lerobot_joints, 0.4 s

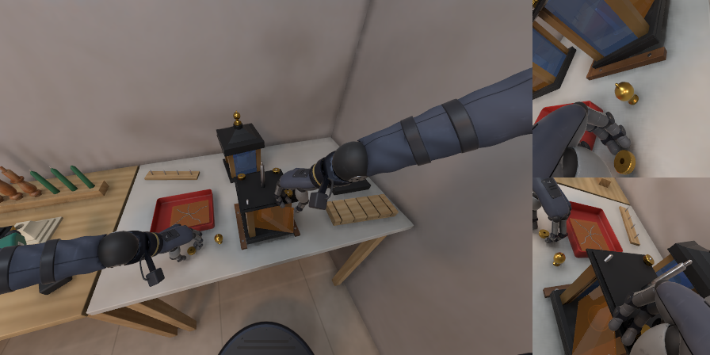R joints 136 29 -144 127 78 -15 46, 428 -63 186, 0 0 -100, 58 82 1, 20, tips 15 24 124, 25 62 124, 4 55 119, -10 40 66, -21 39 59. L joints 85 79 -124 132 33 -30 41, 370 245 16, 3 1 -100, -78 63 -2, 34, tips 15 -22 124, 24 -71 125, 6 -71 125, -10 -40 66, -22 -39 60. Torso joints 696. Base. Head 0 45. Camera 122 2 591, 71 0 -70, 0 -100 0
{"right_j1.pos": 136.1, "right_j2.pos": 28.9, "right_j3.pos": -144.2, "right_j4.pos": 126.6, "right_j5.pos": 78.0, "right_j6.pos": -14.7, "right_j7.pos": 46.1, "right_grip.pos": 21, "right_thumb_x.pos": 14.8, "right_thumb_y.pos": 23.7, "right_thumb_z.pos": 124.4, "right_index_x.pos": 25.3, "right_index_y.pos": 62.5, "right_index_z.pos": 123.9, "right_middle_x.pos": 4.1, "right_middle_y.pos": 54.7, "right_middle_z.pos": 119.4, "right_ring_x.pos": -10.0, "right_ring_y.pos": 40.3, "right_ring_z.pos": 65.8, "right_little_x.pos": -21.5, "right_little_y.pos": 38.6, "right_little_z.pos": 59.3, "left_j1.pos": 85.2, "left_j2.pos": 79.0, "left_j3.pos": -124.1, "left_j4.pos": 131.6, "left_j5.pos": 33.1, "left_j6.pos": -30.2, "left_j7.pos": 41.1, "left_grip.pos": 36, "left_thumb_x.pos": 14.6, "left_thumb_y.pos": -22.1, "left_thumb_z.pos": 124.0, "left_index_x.pos": 23.5, "left_index_y.pos": -71.2, "left_index_z.pos": 125.0, "left_middle_x.pos": 6.2, "left_middle_y.pos": -71.5, "left_middle_z.pos": 125.0, "left_ring_x.pos": -9.6, "left_ring_y.pos": -40.1, "left_ring_z.pos": 65.6, "left_little_x.pos": -21.6, "left_little_y.pos": -39.1, "left_little_z.pos": 59.7, "t1.pos": 696.1, "forward.pos": 0.0, "left.pos": 0.0, "turn_left.pos": 0.0, "pan.pos": 0.0, "tilt.pos": 44.8}

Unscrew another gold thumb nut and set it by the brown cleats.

{"right_j1.pos": 125.1, "right_j2.pos": 31.9, "right_j3.pos": -129.5, "right_j4.pos": 129.0, "right_j5.pos": 59.6, "right_j6.pos": -45.9, "right_j7.pos": 85.8, "right_grip.pos": 48, "right_thumb_x.pos": 14.4, "right_thumb_y.pos": 23.2, "right_thumb_z.pos": 124.4, "right_index_x.pos": 20.5, "right_index_y.pos": 78.3, "right_index_z.pos": 125.8, "right_middle_x.pos": 4.6, "right_middle_y.pos": 93.8, "right_middle_z.pos": 129.2, "right_ring_x.pos": -10.0, "right_ring_y.pos": 40.2, "right_ring_z.pos": 65.4, "right_little_x.pos": -21.1, "right_little_y.pos": 38.7, "right_little_z.pos": 58.8, "left_j1.pos": 85.3, "left_j2.pos": 79.0, "left_j3.pos": -124.1, "left_j4.pos": 131.6, "left_j5.pos": 33.1, "left_j6.pos": -30.2, "left_j7.pos": 41.1, "left_grip.pos": 36, "left_thumb_x.pos": 14.5, "left_thumb_y.pos": -22.1, "left_thumb_z.pos": 123.9, "left_index_x.pos": 23.5, "left_index_y.pos": -71.1, "left_index_z.pos": 125.1, "left_middle_x.pos": 6.1, "left_middle_y.pos": -70.5, "left_middle_z.pos": 125.0, "left_ring_x.pos": -9.6, "left_ring_y.pos": -40.1, "left_ring_z.pos": 65.3, "left_little_x.pos": -21.5, "left_little_y.pos": -39.1, "left_little_z.pos": 59.8, "t1.pos": 694.7, "forward.pos": 0.0, "left.pos": 0.0, "turn_left.pos": 0.0, "pan.pos": 0.1, "tilt.pos": 44.9}
